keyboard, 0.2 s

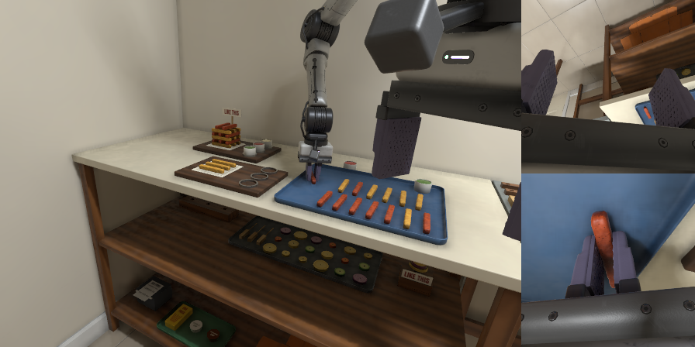R 172 327 875, 0 100 0, -100 0 2, 13. L 143 80 208, 0 100 0, -44 0 90, 94. Base. Camera 346, 1 35 94, 100 -4 0

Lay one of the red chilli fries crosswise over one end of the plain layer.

R> r10 x3
